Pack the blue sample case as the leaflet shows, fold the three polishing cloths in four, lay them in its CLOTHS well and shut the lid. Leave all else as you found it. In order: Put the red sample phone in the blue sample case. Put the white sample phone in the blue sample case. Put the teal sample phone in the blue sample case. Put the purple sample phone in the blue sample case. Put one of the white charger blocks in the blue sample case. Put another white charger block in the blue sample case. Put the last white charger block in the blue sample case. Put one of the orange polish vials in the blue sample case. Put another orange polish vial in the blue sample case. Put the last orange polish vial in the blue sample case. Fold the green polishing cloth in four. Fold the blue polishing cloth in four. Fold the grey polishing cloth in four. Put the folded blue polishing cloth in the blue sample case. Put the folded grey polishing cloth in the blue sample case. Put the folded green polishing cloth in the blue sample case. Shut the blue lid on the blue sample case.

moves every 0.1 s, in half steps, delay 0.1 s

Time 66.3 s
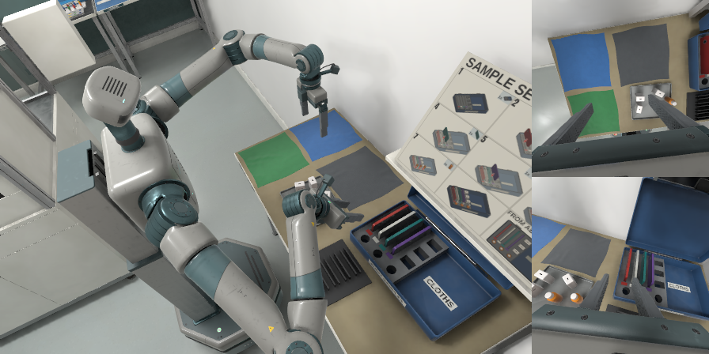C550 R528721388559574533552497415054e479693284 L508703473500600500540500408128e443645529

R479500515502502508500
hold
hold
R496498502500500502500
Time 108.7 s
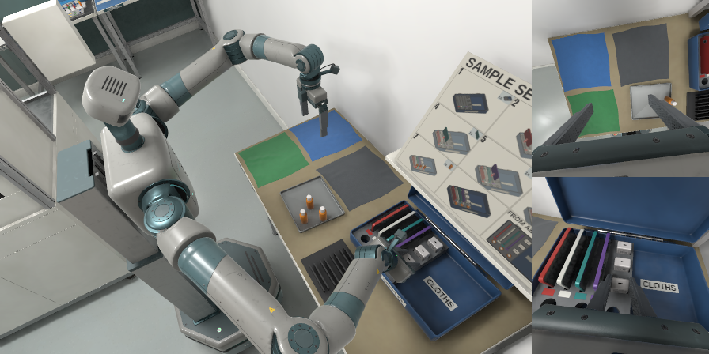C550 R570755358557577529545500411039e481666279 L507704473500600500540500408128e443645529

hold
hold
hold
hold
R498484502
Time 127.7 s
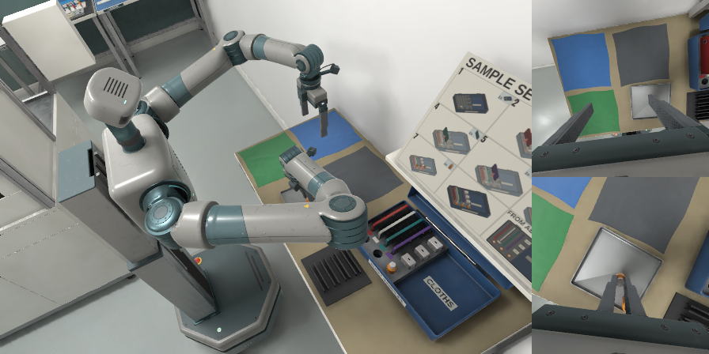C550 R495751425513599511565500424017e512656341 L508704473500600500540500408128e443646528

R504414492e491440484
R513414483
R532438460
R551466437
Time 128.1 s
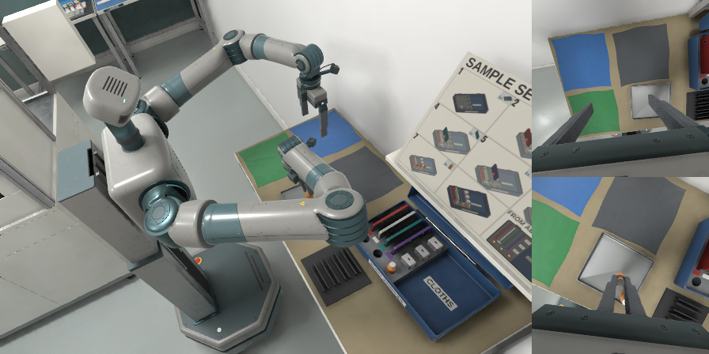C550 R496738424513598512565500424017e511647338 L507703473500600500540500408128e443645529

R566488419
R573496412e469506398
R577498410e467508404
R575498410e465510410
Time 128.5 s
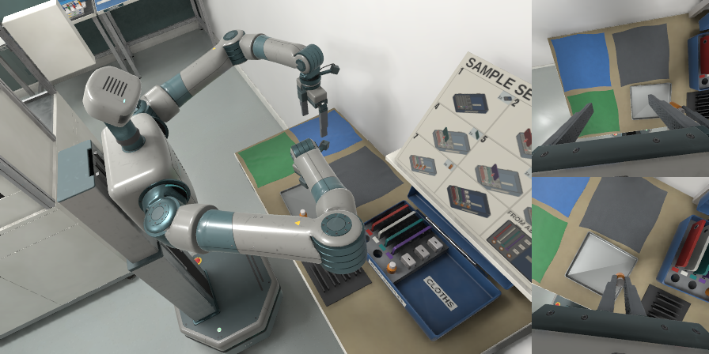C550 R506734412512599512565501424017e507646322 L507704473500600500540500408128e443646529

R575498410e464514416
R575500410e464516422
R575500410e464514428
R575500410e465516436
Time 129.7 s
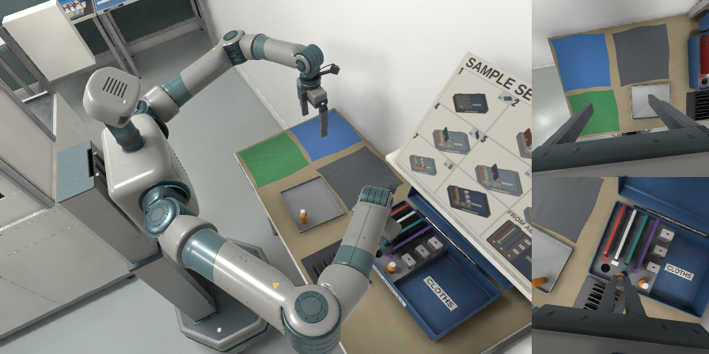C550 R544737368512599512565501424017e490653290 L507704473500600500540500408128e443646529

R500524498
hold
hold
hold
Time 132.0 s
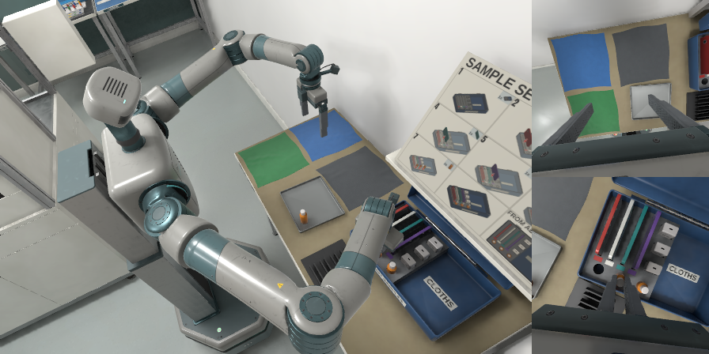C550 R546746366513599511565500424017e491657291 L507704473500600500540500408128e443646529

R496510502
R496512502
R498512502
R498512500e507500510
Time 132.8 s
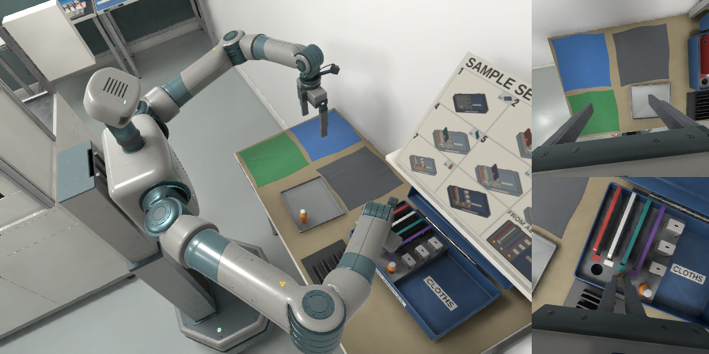C550 R546751366513599512565500424017e492658291 L507704473500600500540500408128e443646529

R498508500
R498498500
hold
hold
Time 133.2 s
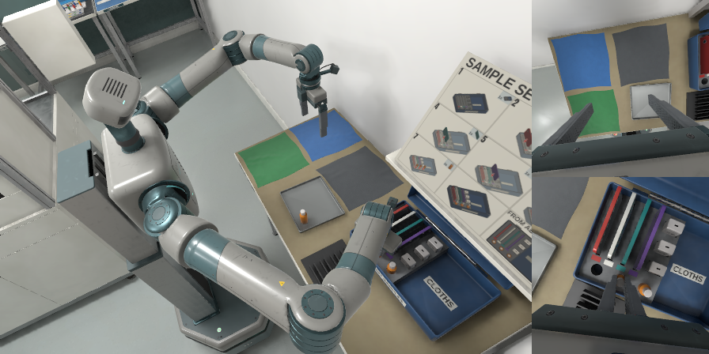C550 R546751366513599511565500424017e492658292 L507703473500600500540500408128e443646528

hold
hold
hold
R496498502500500500515
hold
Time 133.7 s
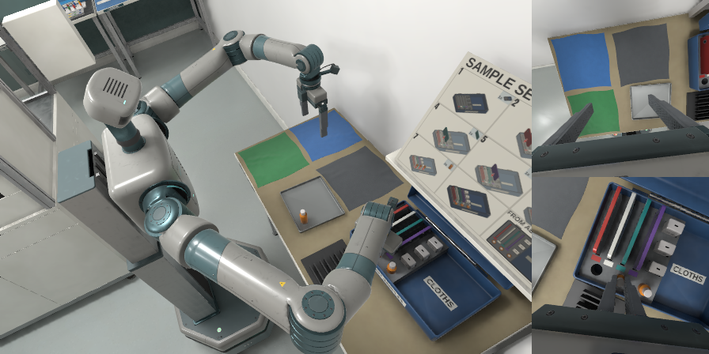C550 R546751366513598512565500424017e492658291 L507704473500600500540500408128e443646529

hold
hold
R498496500
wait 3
R498486502
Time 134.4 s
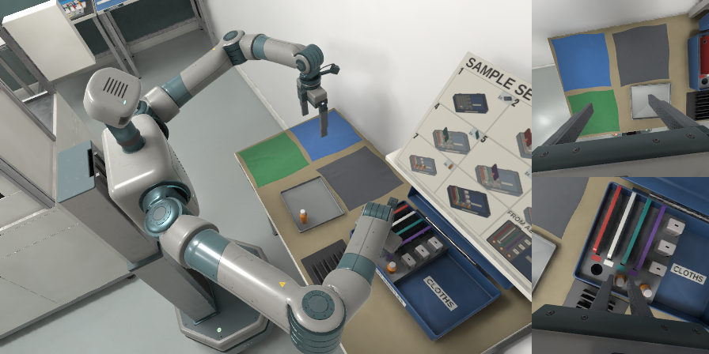C550 R546751366513599512565501424032e492658291 L507704473500600500540500408128e443646529

R498470502
R496450502
R492436506
R471442521
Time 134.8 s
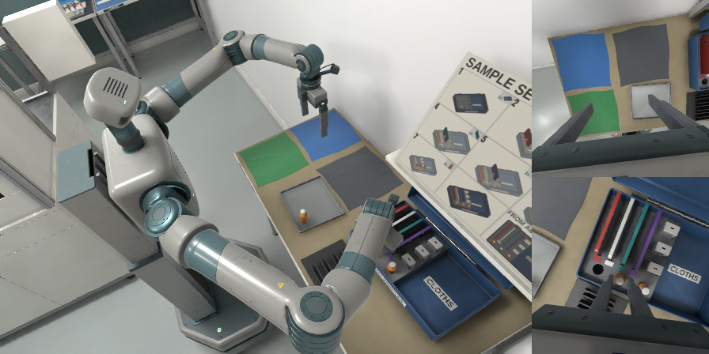C550 R546746366513598512565501424032e491657291 L508704473500600500540500408128e443646529

R448456537
R427476554e509482514
R415488562
R408496567
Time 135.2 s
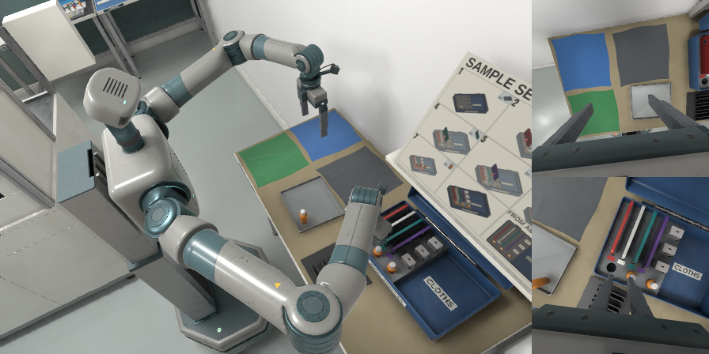C550 R536739374513598512565500424032e491653291 L507704473500600500540500408128e443646529

R406498569500500500500
R404498569
R404498569
R404498569e533490554
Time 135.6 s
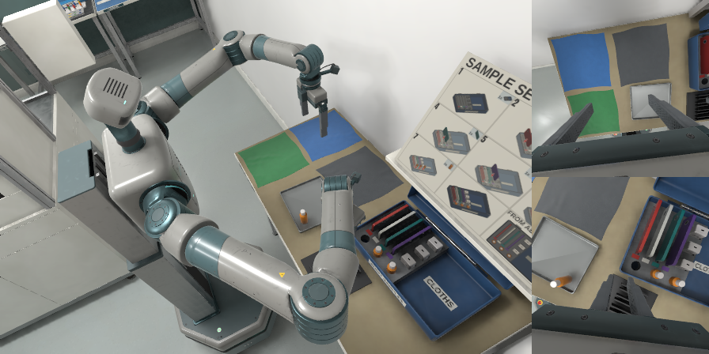C550 R522739384514598511565500424032e494653295 L507704473500600500540500408128e443646528

R406498569e537488564
R406498569e538488570
R404498569
R404498569
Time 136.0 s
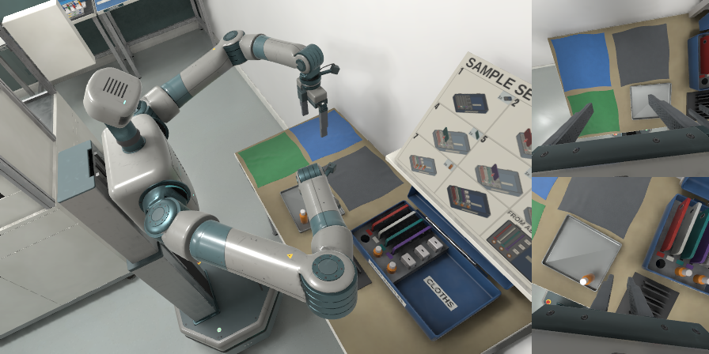C550 R506739396514598511565500424032e500651305 L507704473500600500540500408128e443646528

R408500567
R419504560
R433510549
R456520530e517510555
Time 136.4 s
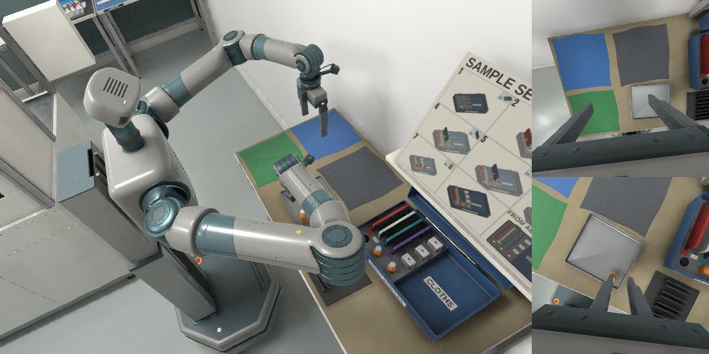C550 R491740407514598511565500424032e506650320 L507704473500600500540500408128e443646528

R477526515
R490520503
hold
R498502500
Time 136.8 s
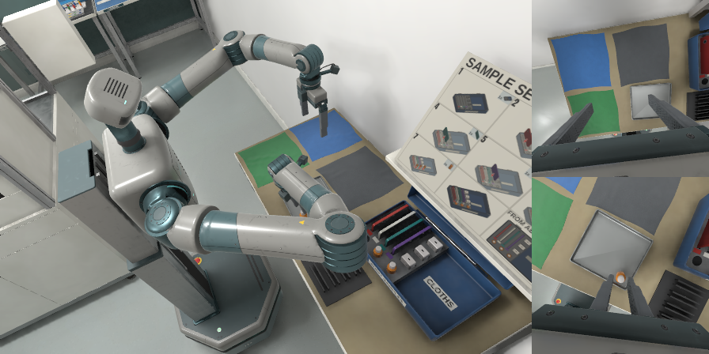C550 R487744410513598512565500424032e509652327 L507704473500600500540500408128e443646528

hold
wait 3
R498502500
R500508500
R500518502
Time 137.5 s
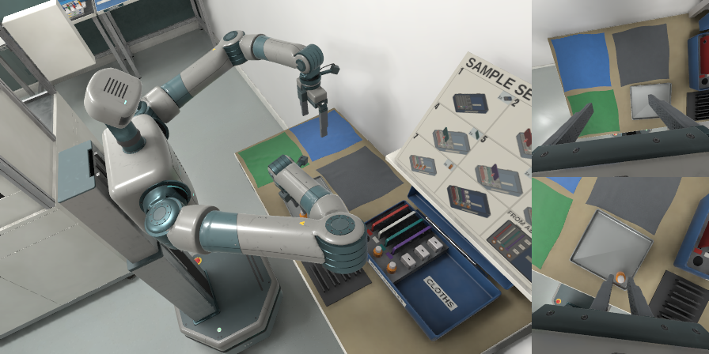C550 R488744410513598512565500424032e509653327 L507704473500600500540500408128e443646528

R502526502
R500532502
R498532500
R498526500
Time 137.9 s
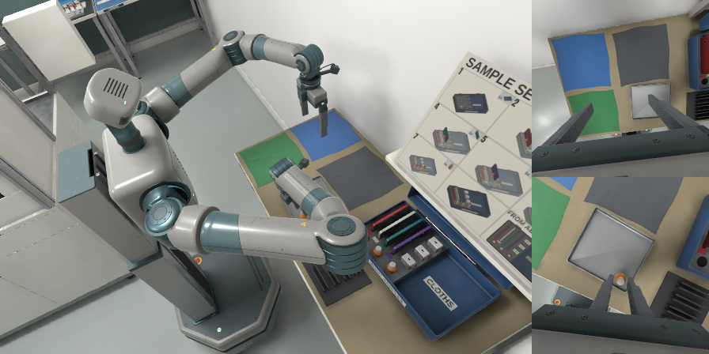C550 R488748410513598512565500424032e509656327 L507704473500600500540500408128e443646528

R498518500
R498510500
hold
hold
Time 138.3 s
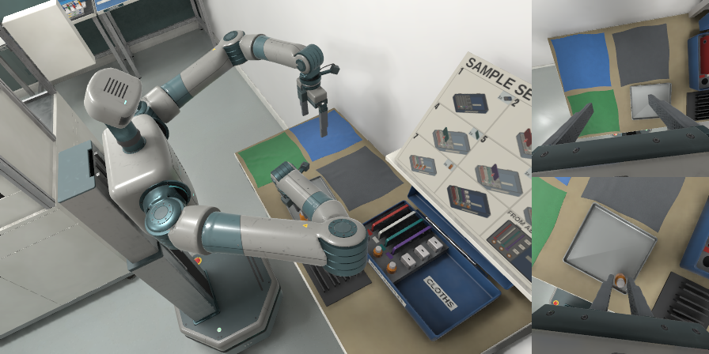C550 R488752410513598512565500424032e510659328 L507704473500600500540500408128e443646528

hold
R498498500500500500493
hold
hold
R498498502500500500493
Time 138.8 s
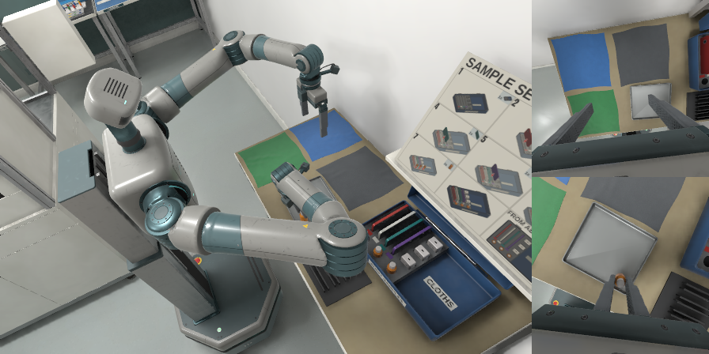C550 R488753410513598512565500424025e510659327 L507704473500600500540500408128e443646528

hold
R496498502500500500493
hold
hold
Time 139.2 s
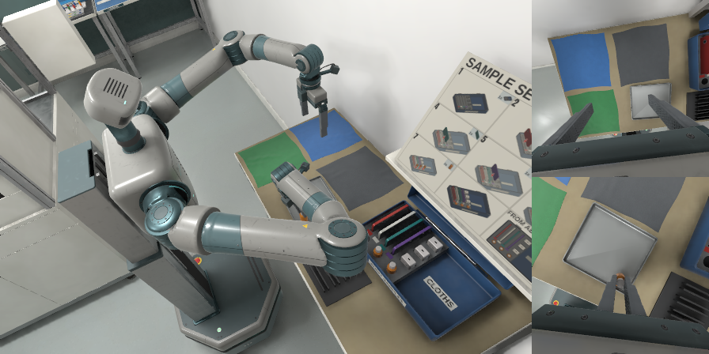C550 R488752410513598512565500424017e510659328 L507703473500600500540500408128e443646528

R498500500
R498500500500500500493
R498500500500500500504
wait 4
R498486500
R498472500
R498446502
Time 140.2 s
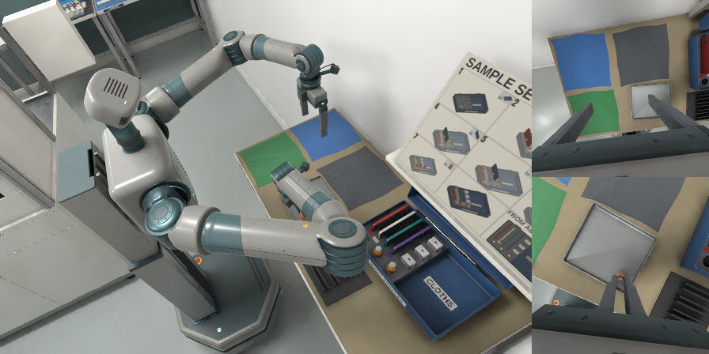C550 R488752410513599512565501424017e510659327 L507704473500600500540500408128e443646528

R498428500e494446492
R506414496
R519414489
R547438472
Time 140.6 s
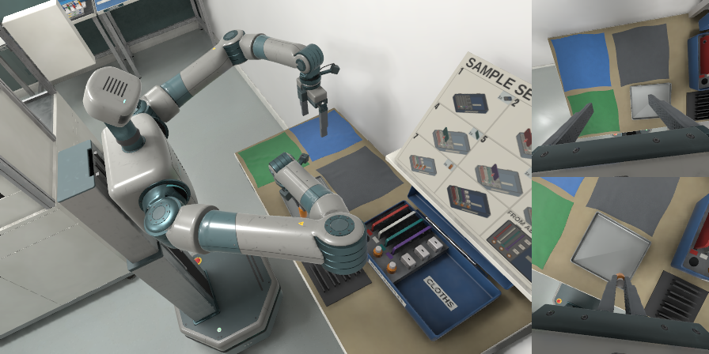C550 R489739409513598512565500424017e508651326 L507703473500600500540500408128e443645528

R574466456
R593488445
R599496441
R601500439
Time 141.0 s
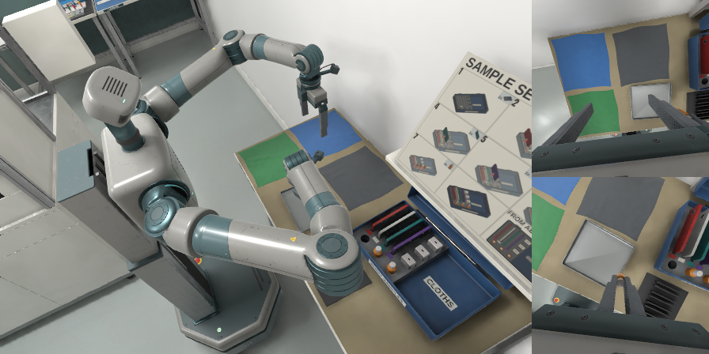C550 R502734402512599512565501424017e504647314 L507704473500600500540500408128e443645529

R601500439e471508444
R601500439
R603500439
R603498439
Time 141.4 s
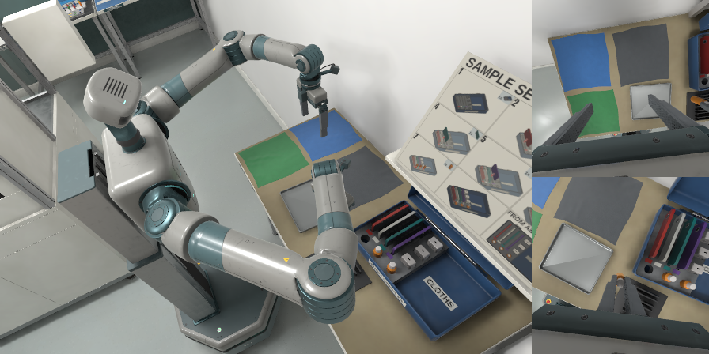C550 R522734390512599512565501424017e497650301 L507704473500600500540500408128e443646529

R599502441
R581512452
R558526467
R531534482e506512506
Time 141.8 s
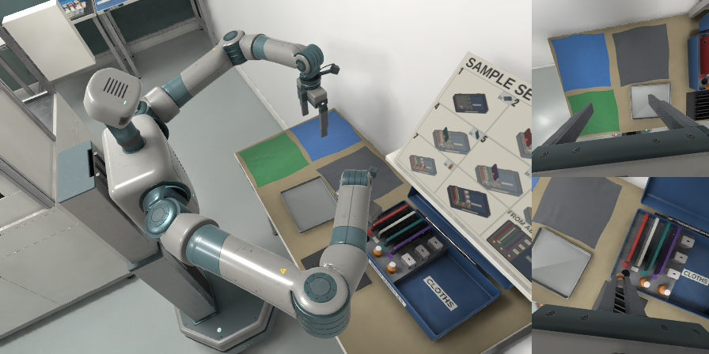C550 R536736382512599512565501424017e495651297 L508703473500600500540500408128e443646528

R510536493
R502522500
hold
hold
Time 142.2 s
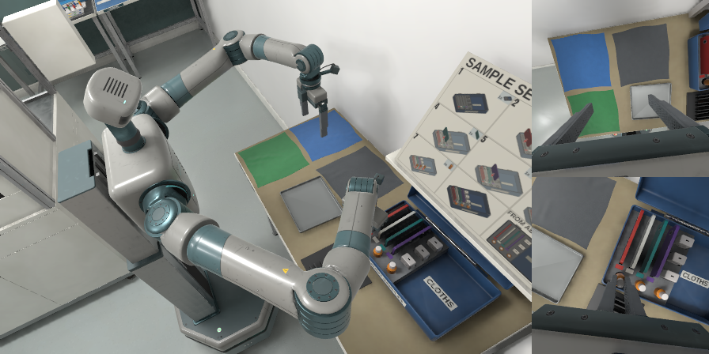C550 R539741381513599512565500424017e496653298 L507704473500600500540500408128e443646529

hold
R496498500
R496500502
R498500502
R498502502
R500506502
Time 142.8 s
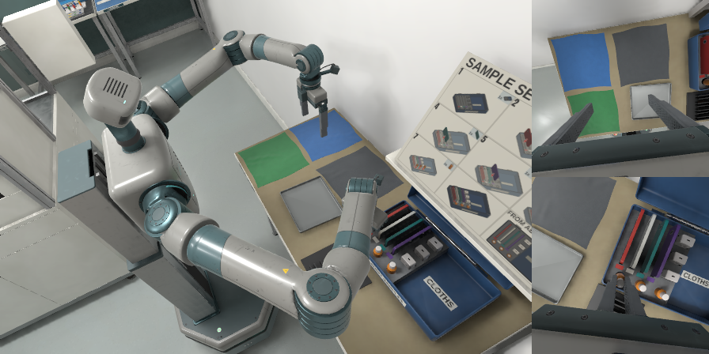C550 R539742381513598512565500424017e496654298 L507704473500600500540500408128e443646529

R498508502
R498510502
R498510502
R498512500
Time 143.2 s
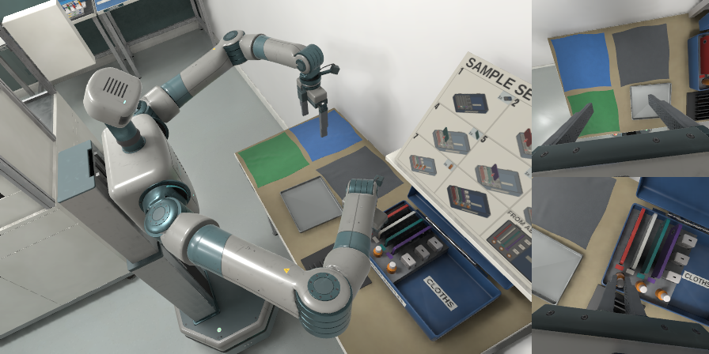C550 R539744381513599512565501424017e496654298 L507704473500600500540500408128e443646529

R498512500
R496512500
R496512502
R496512502
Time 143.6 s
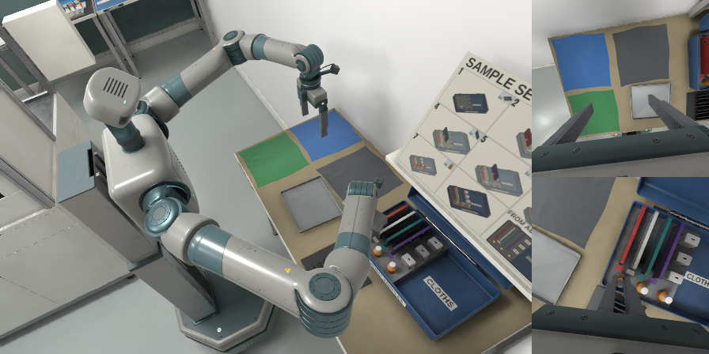C550 R539746381513599512565500424017e496656298 L507704473500600500540500408128e443646529

R498510502
R498510500
R498510500
R498512500
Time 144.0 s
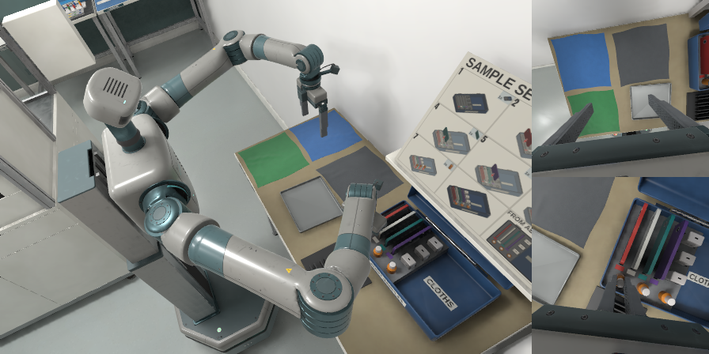C550 R539748381513598512565501424017e497657299 L507704473500600500540500408128e443646529

R498512502
R498512502
R496510502
R496508502
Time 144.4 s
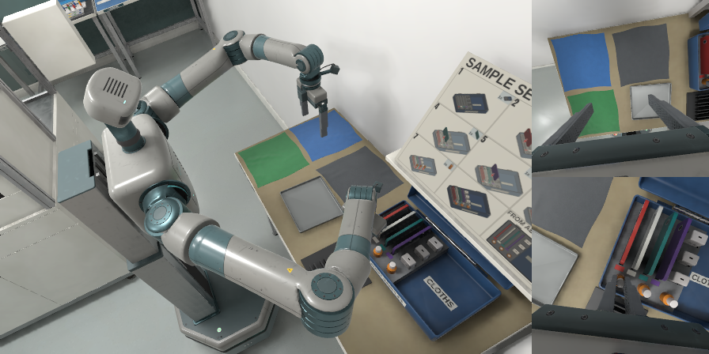C550 R539751381513599512565500424017e497658299 L507704473500600500540500408128e443646529

R498498500
hold
R498498500
hold
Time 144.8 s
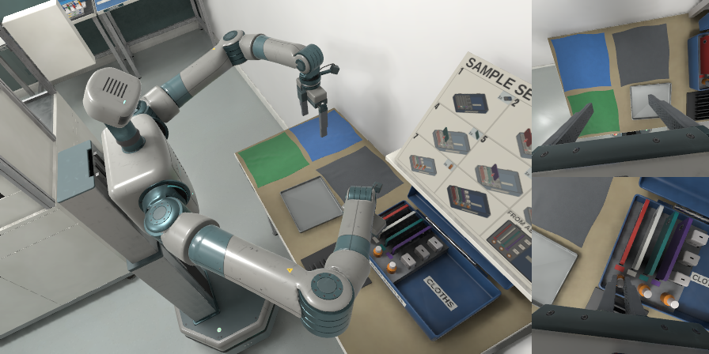C550 R539751381513598512565500424017e497658299 L507704473500600500540500408128e443646528

hold
hold
R496498502500500500515
hold
hold
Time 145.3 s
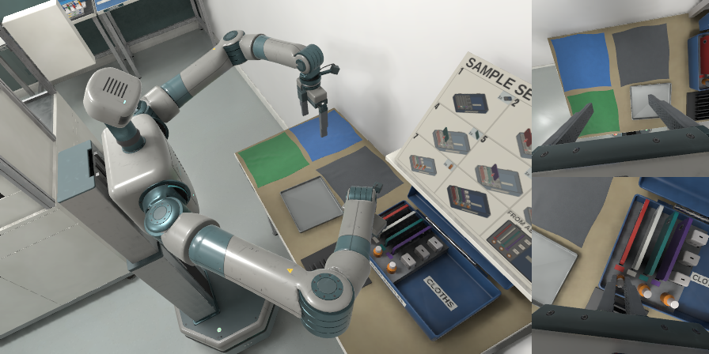C550 R539751381513598512565501424031e497658299 L507704473500600500540500408128e443646528

R498496502
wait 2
R498484500 L488500507500500500496
R498468500 L477504515500500500487
R496444502 L463510526
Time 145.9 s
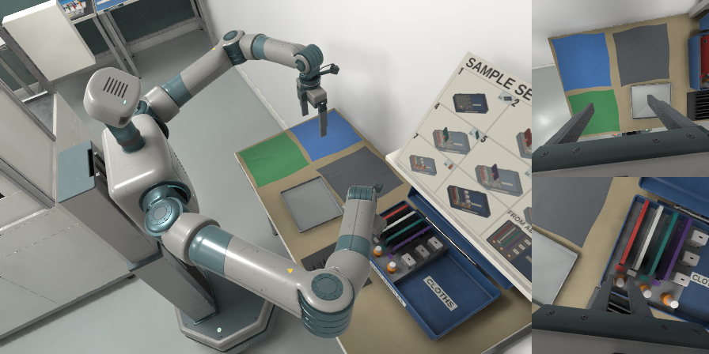C550 R539750381513598512565501424032e497658299 L507704474500600500540500408115e443646529

R490430505 L450514536500500500487
R473430519498502500500 L436518547
R452442536498504502500 L425520552500500500487
R427464554496506502500e520476537 L419522558
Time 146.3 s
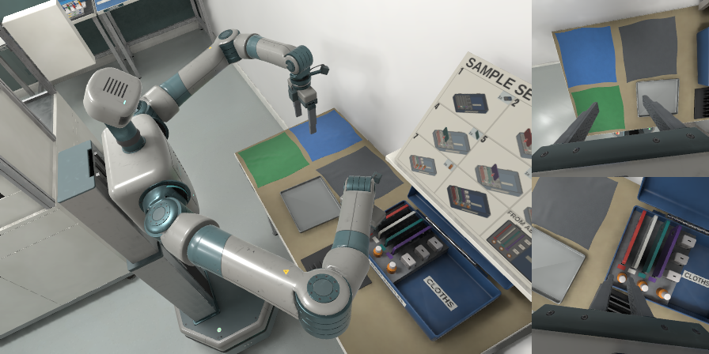C550 R537740383513599512565500424032e496654298 L498706480500600500540500408090e437648536

R410484568496508504503e528478549 L417524558500500500487
R402498575498508504500e533484564 L417524558
R398502577498508506500e536490574 L417524558500500502487
R398502579498508506500e538490580 L417524558
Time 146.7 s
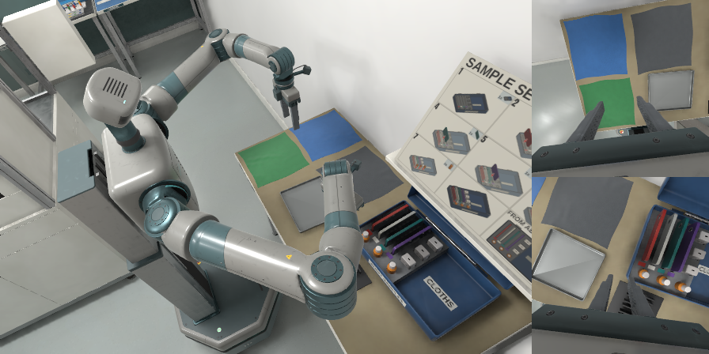C550 R522737394512599509561500421035e500651305 L485711490501600500540500408064e426651548

R396502579498508506500e538492588 L417524558500500502487
R396502579498508504500e537492596 L417524558
R396502577498508504500e535494604 L417524558500500500488
R396502577498508506503 L417524554
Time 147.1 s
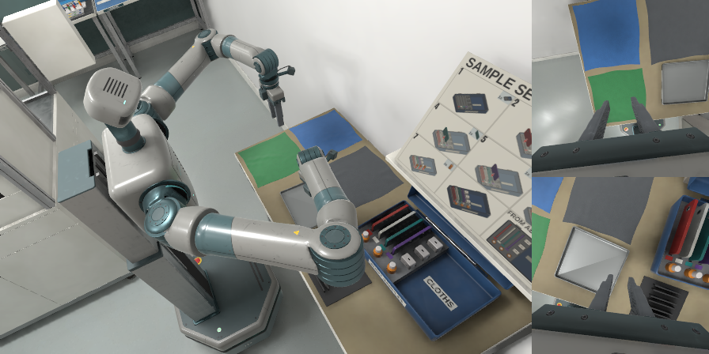C550 R505738407510599507557500418035e506649319 L471715499500600500540500408038e412654558

R396504577498508506500 L418530546
R396504577498508506500 L416536532
R400504579498508506500 L417542520
R400508579498508506500e511504637 L415548510
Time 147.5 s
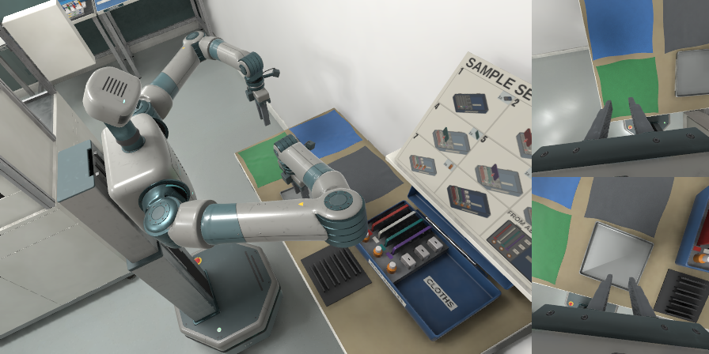C550 R487738421507600505553500415038e511648338 L457721507501600500540500408038e397657565

R402514581498508504500 L414554502e439526521
R404520581498508504500 L414556498e439524519
R406524581500508504500 L414556496
R406526581500508506500 L414554496
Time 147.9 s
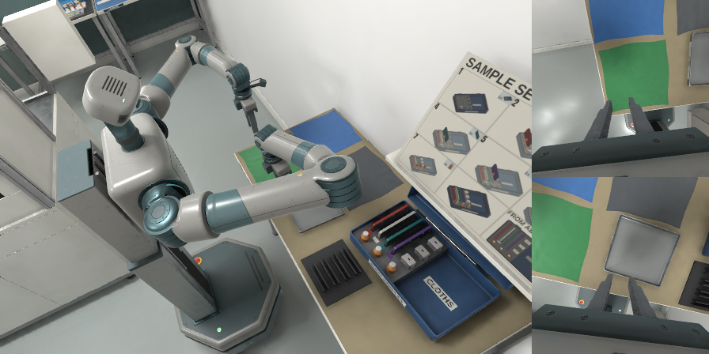C550 R471741435505600502549499413038e512649363 L442730508501600501540500408038e386662569

R408526583500508506500 L416554496
R408526583500508506500 L418556496
R408526581500508504500 L422560496
R408526579500508504500e456532622 L436566497498500502500
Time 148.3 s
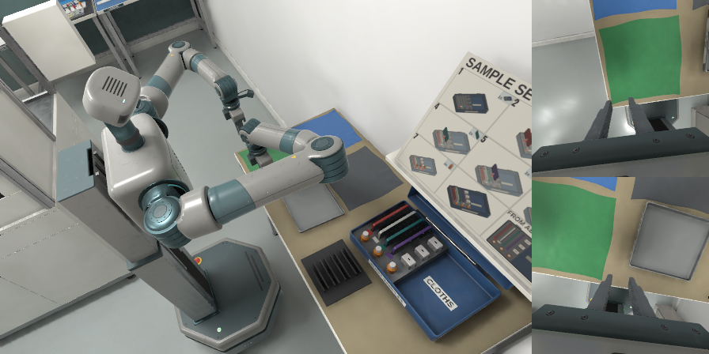C550 R455746449502600501544500410038e509655386 L428740508501600500540500408038e375667572

R414530576500506504500e456532608 L454572498
R435544557500506504500 L472574497
R460556534 L484570495
R481556513 L494558496
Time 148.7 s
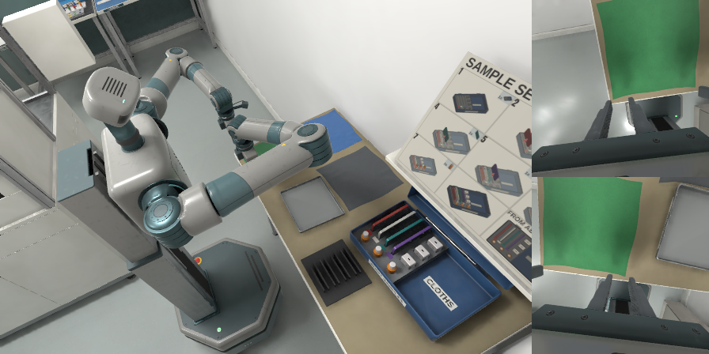C550 R441752462500600500541499409038e501660405 L420753508500600499540500408038e367673572

R492548504 L498542496
R498528500 L498524498
hold
R498502498
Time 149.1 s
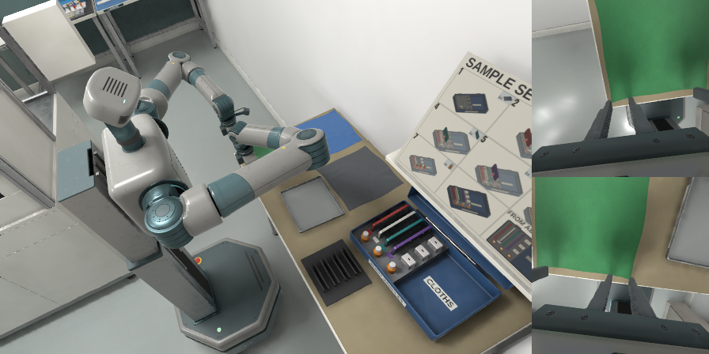C550 R440760463500600500540500408038e500667408 L420760507500600499540500408038e367678572

hold
hold
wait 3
R500500494 L498496494e506492500
hold
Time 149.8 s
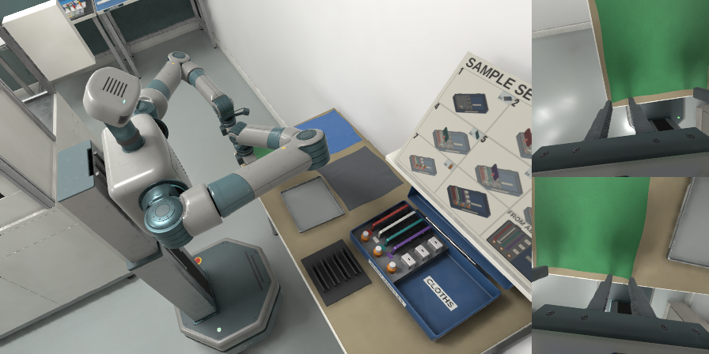C550 R440760463500600500540500408038e500668408 L420760507500600499540500408038e367678572

hold
hold
R500498498
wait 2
R500502498 L500502498
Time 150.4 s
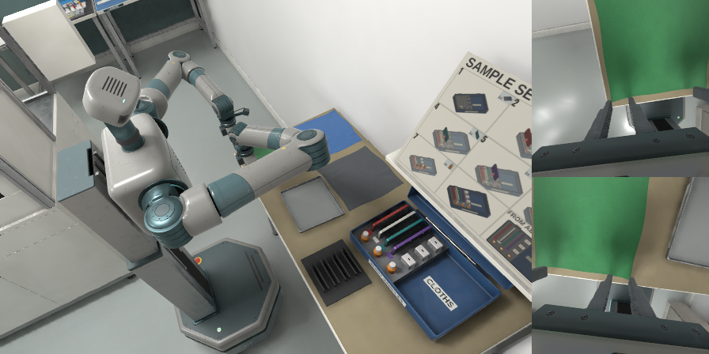C550 R440760462500600500540500408038e500668408 L420760507500600499540500408038e368677572

R500506498 L500506498
R498514498 L502514498
R498520498 L502520498502498498500
R498526496 L502524498
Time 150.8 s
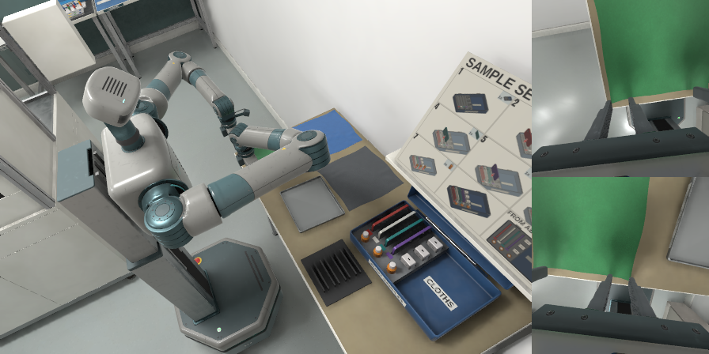C550 R440762462500600500540500408038e500668408 L420762507500600500540500408038e368678571

R500526496 L502526498
R500522496 L502522498
R500514498 L500516498
R500508498
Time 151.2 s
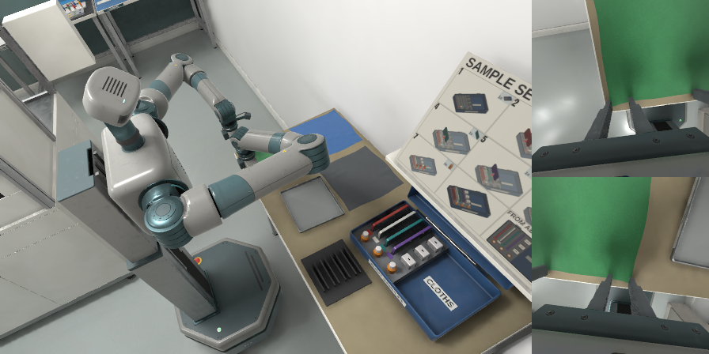C550 R440766462500600500540500408038e500672408 L421766507500600500541500409038e369680571

hold
R498500498
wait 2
L500500498
R498500498 L500502498
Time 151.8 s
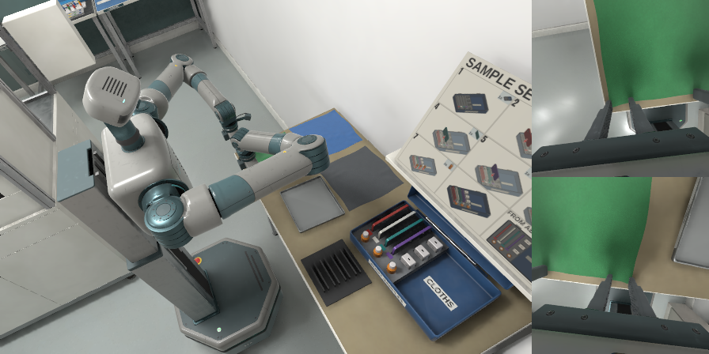C550 R440767462500600500540500408038e499673408 L421767507501600500541500409038e369681571

R500502498 L500504498
R500502498 L498504498
R500502498 L498504498
hold
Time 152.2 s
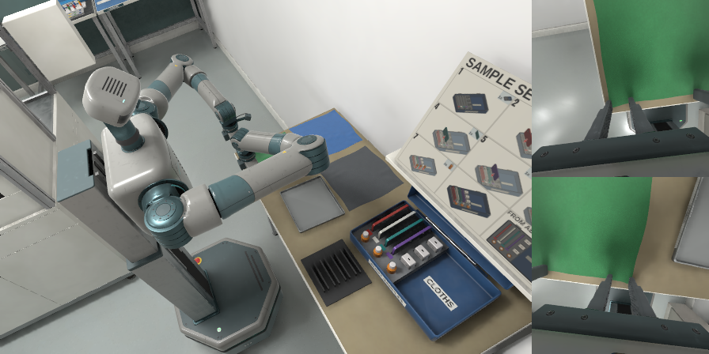C550 R440767462500600500540500408038e499673408 L421767507501600500541500409038e369681571

hold
R500504498
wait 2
R500502500500500500494 L498502496500500502494
R498502502 L500502494
R498502504500500500494 L500502492500500500493
R496502504 L502504492500500500500
